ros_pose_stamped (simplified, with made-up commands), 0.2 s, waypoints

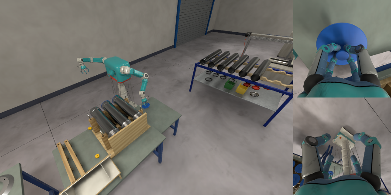R 390 -397 527, -3 5 -100, -99 13 4, 76, tips 0 -44 123, 44 0 123, 0 44 123, -44 0 123. L -43 585 146, -5 26 -96, -62 75 23, 19, tips 0 14 123, 14 0 122, 0 -18 123, -18 0 123. Base. Camera 863 1670 1464, -50 -58 -64, -73 68 -4
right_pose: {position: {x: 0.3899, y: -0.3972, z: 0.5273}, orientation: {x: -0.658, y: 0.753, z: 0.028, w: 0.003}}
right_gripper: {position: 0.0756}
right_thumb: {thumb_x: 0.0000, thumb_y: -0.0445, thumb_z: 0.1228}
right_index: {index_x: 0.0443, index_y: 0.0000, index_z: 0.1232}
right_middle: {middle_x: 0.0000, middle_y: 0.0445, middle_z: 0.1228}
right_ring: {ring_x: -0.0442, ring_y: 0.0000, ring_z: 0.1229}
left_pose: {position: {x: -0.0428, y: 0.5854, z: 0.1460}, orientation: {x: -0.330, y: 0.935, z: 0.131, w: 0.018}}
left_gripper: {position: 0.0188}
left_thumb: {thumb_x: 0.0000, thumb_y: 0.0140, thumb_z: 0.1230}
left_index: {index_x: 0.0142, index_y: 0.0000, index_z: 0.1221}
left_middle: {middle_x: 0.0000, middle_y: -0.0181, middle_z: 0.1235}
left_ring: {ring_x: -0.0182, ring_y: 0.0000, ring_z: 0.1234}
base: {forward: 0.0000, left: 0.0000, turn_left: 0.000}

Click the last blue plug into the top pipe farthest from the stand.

right_pose: {position: {x: 0.3901, y: -0.3974, z: 0.5273}, orientation: {x: -0.658, y: 0.753, z: 0.028, w: 0.004}}
right_gripper: {position: 0.0759}
right_thumb: {thumb_x: 0.0000, thumb_y: -0.0451, thumb_z: 0.1227}
right_index: {index_x: 0.0451, index_y: 0.0000, index_z: 0.1231}
right_middle: {middle_x: 0.0000, middle_y: 0.0447, middle_z: 0.1229}
right_ring: {ring_x: -0.0444, ring_y: 0.0000, ring_z: 0.1229}
left_pose: {position: {x: -0.0058, y: 0.5616, z: 0.1752}, orientation: {x: -0.315, y: 0.928, z: 0.196, w: 0.032}}
left_gripper: {position: 0.0038}
left_thumb: {thumb_x: 0.0000, thumb_y: -0.0112, thumb_z: 0.1056}
left_index: {index_x: -0.0177, index_y: -0.0010, index_z: 0.0972}
left_middle: {middle_x: -0.0010, middle_y: 0.0198, middle_z: 0.0945}
left_ring: {ring_x: 0.0198, ring_y: -0.0010, ring_z: 0.0944}
